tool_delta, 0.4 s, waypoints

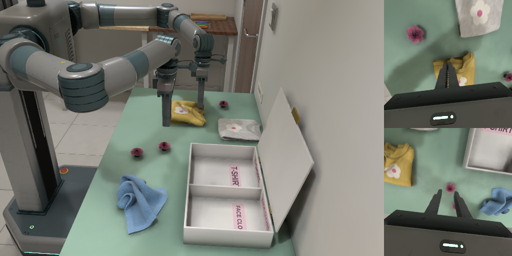R -65 600 995, 0 100 0, -5 0 -100, 39. L 61 675 1252, -1 99 -17, -4 -17 -99, 4. Base. Camera 723, 2 54 84, 100 -4 0

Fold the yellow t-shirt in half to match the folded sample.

R500501500501500500500 L498475499483499500497 B500500500
